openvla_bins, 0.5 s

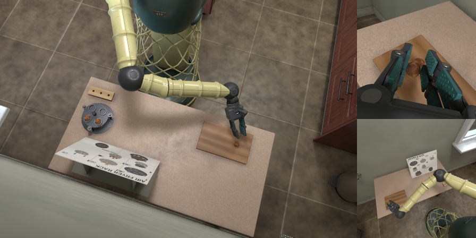R 315 71 1409, 27 90 33, -93 33 -14, 26. Camera 1442, 3 -32 -95

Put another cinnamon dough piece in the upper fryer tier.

37 108 117 129 135 149 59
